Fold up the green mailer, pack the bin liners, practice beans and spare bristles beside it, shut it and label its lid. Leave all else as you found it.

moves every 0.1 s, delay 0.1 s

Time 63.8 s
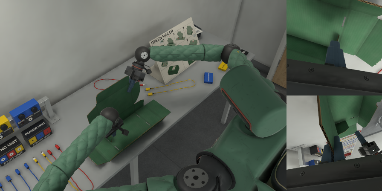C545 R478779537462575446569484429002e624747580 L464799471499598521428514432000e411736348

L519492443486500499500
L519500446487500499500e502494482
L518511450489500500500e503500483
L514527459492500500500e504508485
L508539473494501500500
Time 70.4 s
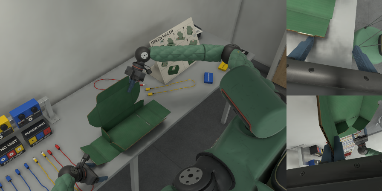C545 R478779537462575446569485429003e624747580 L449822442551569551570501429089e427740297

L518479517511506499500
L512475511515509500500
L510474510517510501500
L511478511516509502500
L508487508510506502500
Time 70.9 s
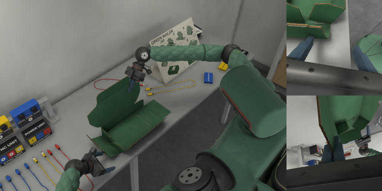C545 R478779537462575447569485429002e625747580 L457811450559556558560518422089e427742298

L504494503
hold
hold
L501499500
hold
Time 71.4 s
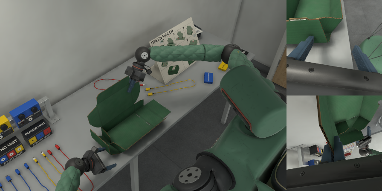C545 R478779537462575447569485429002e624747580 L458808452560553559557523421089e427743298

L501499501
hold
L502499501
hold
hold
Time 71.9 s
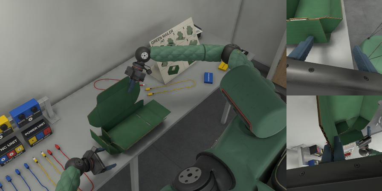C545 R478779537462575447569485429002e624747580 L458809452560553559557523421089e427743298

hold
L509492508507503500500e497506507
L517485515514505500500e497511510
L523483518517506501500e497515512
L524486518517506501500
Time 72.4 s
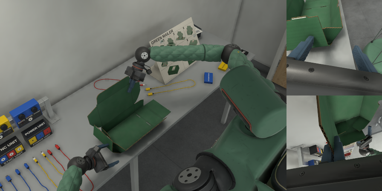C545 R478779537462575446569485430002e624747580 L464804457564543564552537423089e426746300

L525492521517505499500
L526496524517504498500
L524500524513502496500
L520502524508501495500
L507503524504500495500
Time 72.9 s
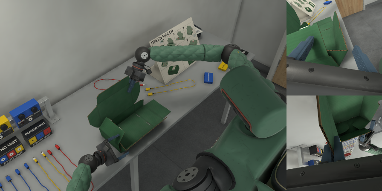C545 R478779537462575446569485430002e624747580 L476803470569521569551553432089e427762309

L494503524501500496500
L490503525498499495500e499522525
L494503524495498493500e499520524
L503504523493498492500e497515526
L511505523491498492500e494508528
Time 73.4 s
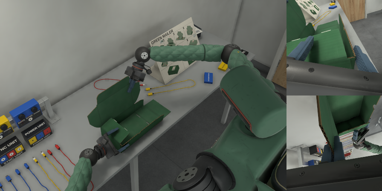C545 R478779537462575446569485430002e624747580 L474805482570518569558544431090e426771320

L514507520490497496500e491499527
L513508516489498500500e488490526
L508507509488499505500e484476523
L504506503486499509500e481464522
L500507499485499511500
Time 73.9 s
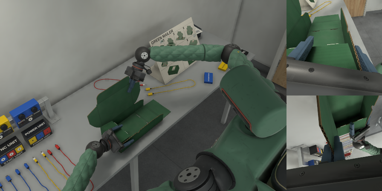C545 R478779537462575446569485430002e624747580 L478809489567534567559530425090e419761331

L498508498484498510500
L496510497484497509500
L495512497483497508500
L494511497483496507500
L494509497484494506500
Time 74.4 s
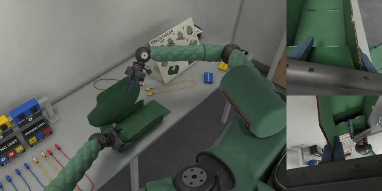C545 R478779537462575447569485429002e624747580 L476815487555563555560516422090e412742341

L495508497484493506500e492470526
L496508497483493506500
L497506498483492505500
L497505497484492505500
L497503496486495509500
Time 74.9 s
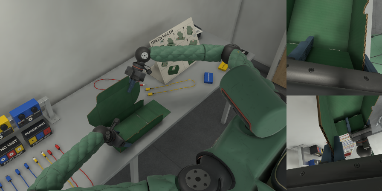C545 R478779537462575447569485429002e624747580 L473819486542580542569502428090e410728353

L496501494486499513500
L496499493486502514500e499478534
Re495504499 L496498492487504515500e500478533
L498498490490508514500e501483529
L500499488493512511500e501486521
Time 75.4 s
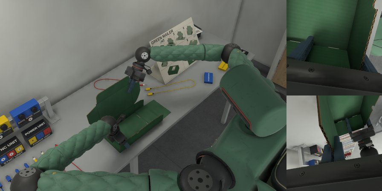C545 R478779537462575447569485429002e624747580 L471820482521596521565503424090e409716367

L501498488494515511500e501486520
L501498489495516511500
L499500490496516509500
L496499493498517508500
L495499494498518508500
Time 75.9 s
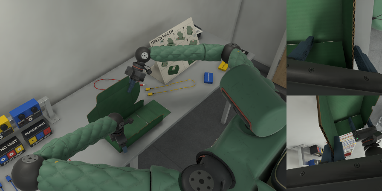C545 R478779537462575447569485429002e624746580 L470819477506599509535507406090e410710373

L495500495498517507500e502492513
L495500496499517507500e502491512
L494499497499517508500
L493499498500517509500
L491500501502517509500
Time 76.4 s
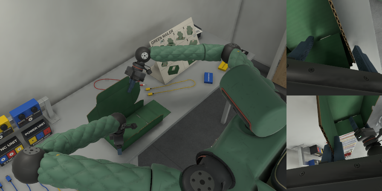C545 R478779537462575447569485429002e624746580 L467819476495600508505508400089e411705377

L489500502503516509500
L489500502503516509500e499507498
L490500502503516509500e498514494
L490500502504517510500
L490499503503517510500
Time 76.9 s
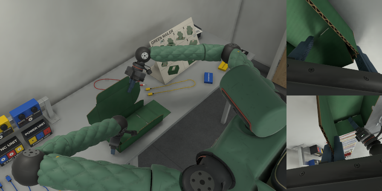C545 R478779537461575447569485429002e625746580 L461820477483597518472512405090e410707374

L490499504503516510500
L491499505503515511500e499512498
L492498506503514512500e499516499
L492498507503514513500e500510504
L492497508503514513500e501502508
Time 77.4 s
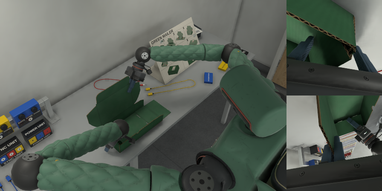C545 R478779537461575447569485429002e625746580 L456819481470590530443508418090e410710373

L493497507503514513500e500504504
L493497507503513512500e499517496
L496499503501508507500e499516496
L498499501e500508501
Re496508498
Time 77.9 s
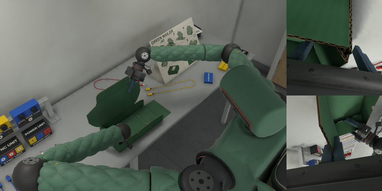C545 R478779537461575447569485429002e625746580 L453819484462584539428500430090e409714372

hold
L500499499
L500499500501499500460
L501499504501501500460
L502499508500502501460
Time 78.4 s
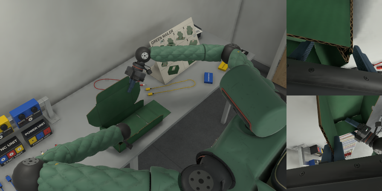C545 R478779537461575447569485429002e625747580 L454819485463584539428501431065e409714372

L502499507500501501460
L502500503501500500460
L500499500501499500460
R502506497 L497499497500499501471
L498499498
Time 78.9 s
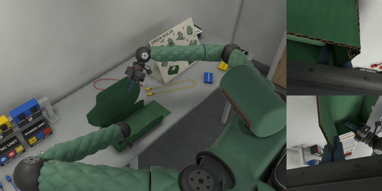C545 R478779537461575447569485429002e625747580 L453819486463584539427500431010e410714372

L498499499
L498499499
L499499499
R501506496499499499500
hold
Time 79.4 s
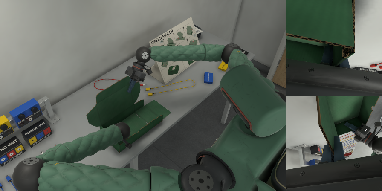C545 R478779537461575447568485428002e625747580 L453819485462584540427500431008e409714372

hold
R489502487 L490499489e499498488
R479499480499500499500 L481499481e499497476
R482498482 L484499484e499498481
R493498492
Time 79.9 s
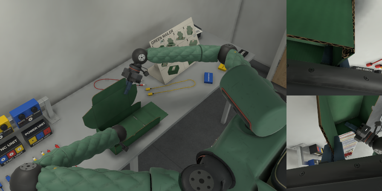C545 R472779532461576447568484428002e618747579 L447819480462584540427500431008e409713364

hold
hold
Re495499498 L502505501500500500509e500502507
L501510500e500507509
L501515500e500510511
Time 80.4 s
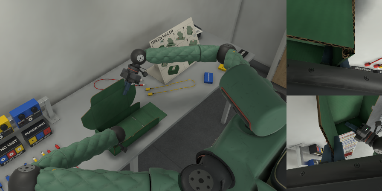C545 R472779532461576447568485428002e618746579 L447819480462584540427500431009e409713364

L501518499500500500509e500511510
L500519500e500513509
L500519500e499518507
L499518501
hold
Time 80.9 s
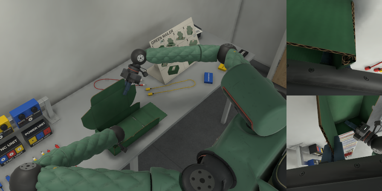C545 R472779532461576447568485428002e618746579 L448821480465586537427500431010e409712366

hold
hold
hold
L498516502504500504504
hold
hold
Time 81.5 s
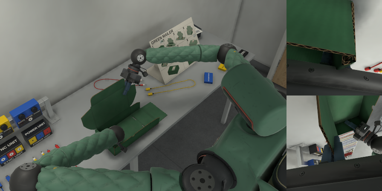C545 R472779532461576447568485428002e618746579 L448821480466587537427500431010e409712366

hold
L499516502505500504504
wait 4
L499516502505501505540
L499516502505501505540
L499516502505500504540
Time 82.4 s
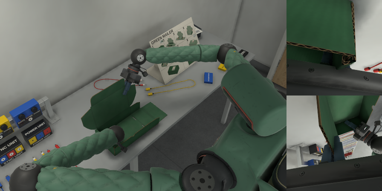C545 R472779532461576447568484428002e618746579 L448821480466587536427500431017e409712366

L498516502504500505540
L497516501504500506540
L497516501504499506540
L497516501504499506540
L497516501504499506527
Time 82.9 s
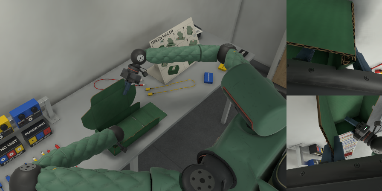C545 R472779532461576447568485428002e618746579 L448822480467587537427501432093e409713365

hold
hold
L496516500503498507500e500520509
Re496503499 L494516499500497510500e500528511
L494516498499496511500e500530511
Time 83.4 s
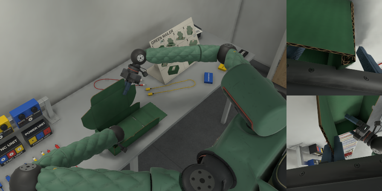C545 R472779532461575447568485428002e618746579 L447822479464587534427496432110e409714366

Le501526512
hold
L497516501503498507500
hold
hold
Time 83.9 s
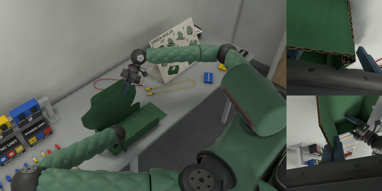C545 R472779532461576447568485428002e618746579 L447821479462587533428494431110e409716366

L499516502506499503460
L500516504509500500460
L499516503508500501460
L498516502506499504460
L497516501504499506460
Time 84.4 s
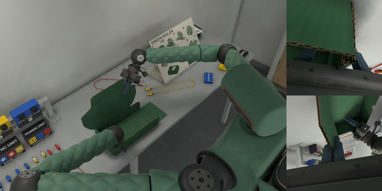C545 R472779532461576447568485428002e618746579 L448822480467587537427502432047e409718362

L497516501504499506460
L497516501504499506471
hold
hold
hold
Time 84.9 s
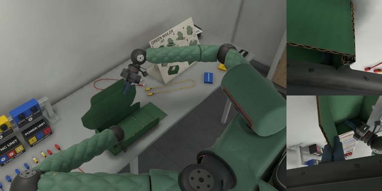C545 R472779532461576447568485428002e618746579 L448822480466587536427500431009e409718363

hold
L498518502505500504506
L498520502
L498522502
L498524502
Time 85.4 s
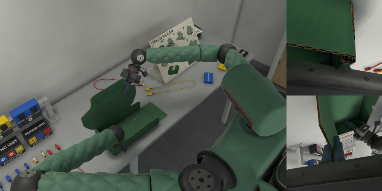C545 R472779532461576448568485428002e617746579 L448822480466587536428500431009e409718363

hold
R500500500500500500500 L500500500500500500500
hold
L500500501
R502498496
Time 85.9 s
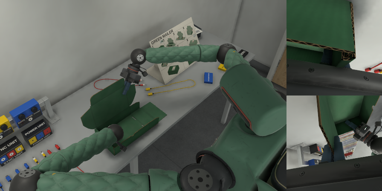C545 R471779533461576448568485428002e618746579 L447821480467588534427500431009e409717363

hold
hold
hold
L500508501505500504500
L500515502508500507500e501520506
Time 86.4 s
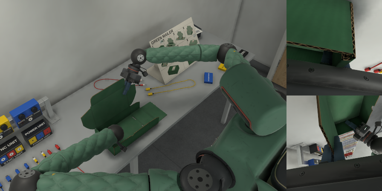C545 R472778532461576448568485428002e618746579 L447821480466587535427500431009e409718362

L500519502e501520508
L500521500
L500522500
R500500500500500500500 L500500500500500500500
hold
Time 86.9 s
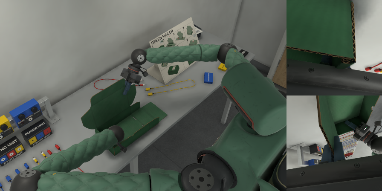C545 R472779532460576448568486428002e618746579 L447822480467588535427500432010e409717363

hold
hold
hold
L502502499502500502507
L501506500504499504500
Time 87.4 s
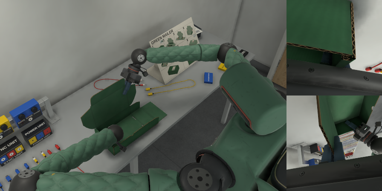C545 R472778532460576449567486427002e619745579 L447821480467587536427500432009e409717362

L501511500506499506500e500513506
L502515500e501517508
L502518500e501521507
Le501522506
R499499499
